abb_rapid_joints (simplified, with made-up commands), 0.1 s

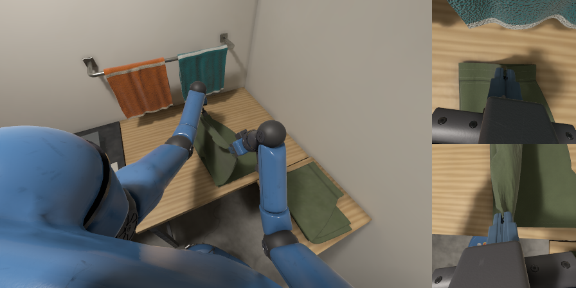R joints -34 27 114 18 -111 -12, 480 136 875, 20 49 -84, 86 -51 -9, 3. L joints 16 47 53 -13 -73 26, 751 459 759, 37 33 -87, 66 -75 0, 4. Torso joints 646. Base. Head 25 52. Camera 101 31 1405, 56 26 -79, 42 -91 0
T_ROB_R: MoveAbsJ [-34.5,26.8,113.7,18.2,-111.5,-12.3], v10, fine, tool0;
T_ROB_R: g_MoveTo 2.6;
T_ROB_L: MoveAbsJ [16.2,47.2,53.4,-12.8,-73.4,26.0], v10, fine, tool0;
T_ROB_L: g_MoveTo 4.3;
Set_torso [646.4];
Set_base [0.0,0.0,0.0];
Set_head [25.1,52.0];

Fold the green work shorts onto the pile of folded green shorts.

T_ROB_R: MoveAbsJ [-34.3,26.8,113.7,18.3,-111.6,-12.2], v20, fine, tool0;
T_ROB_R: g_MoveTo 0.0;
T_ROB_L: MoveAbsJ [16.1,47.3,53.2,-12.9,-73.2,26.1], v20, fine, tool0;
T_ROB_L: g_MoveTo 0.0;
Set_base [-0.4,0.4,0.0];
Set_head [25.0,51.9];
